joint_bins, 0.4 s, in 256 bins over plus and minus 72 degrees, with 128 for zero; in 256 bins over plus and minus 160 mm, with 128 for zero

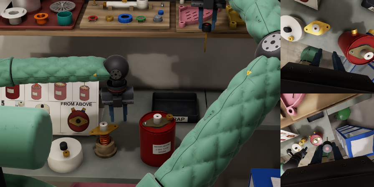R joints -44 142 51 73 -55 94 -156, 879 -374 526, 0 1 -100, 0 -100 -1, 30. L joints 94 20 -90 99 -86 90 -89, 737 -87 210, -1 0 -100, 22 -97 0, 34. Torso joints 636. Camera -481 -396 1182, 81 15 -57, 17 -98 -2

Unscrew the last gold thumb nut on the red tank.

128 128 128 129 128 128 128 0 128 109 130 104 128 130 47 79 131
